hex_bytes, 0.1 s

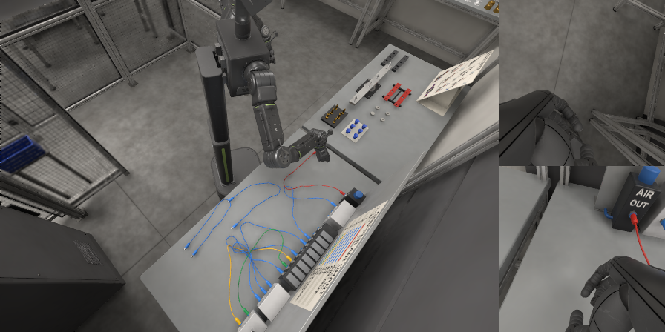R 444 1091 645, 19 88 42, 44 31 -84, 10, tips 14 24 91, 15 56 92, 6 37 62, -8 34 55, -18 33 50. L 197 1024 1331, 35 36 -87, -18 -88 -43, 9, tips 14 -24 90, 15 -55 91, 6 -36 62, -8 -34 55, -18 -33 50. Base. Camera 1160, 2 89 46, 100 -2 0

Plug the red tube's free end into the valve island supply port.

79D77C86975E7DD701DF9800800800800800800800800800800800800800800800800800800800800800E15800800800800800800800800800800800800800800800800800800
